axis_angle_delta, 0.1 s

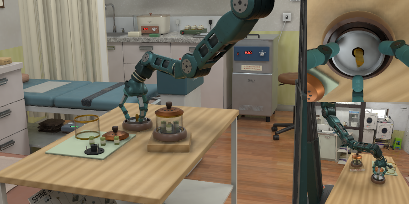R 545 -342 853, 0 -1 -100, -100 -8 0, 64, tips 0 -39 152, 37 21 153, -34 20 152. Base. Camera 86 1529 1385, 20 -95 -24, -98 -19 -4

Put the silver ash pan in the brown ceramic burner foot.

position: -0.1 0.0 -0.1; gripper: 4.9; thumb: 0.0 0.9 -0.2; index: -1.5 -0.8 -0.4; middle: 1.2 -0.7 -0.3
base: 0.0 0.0 0.0
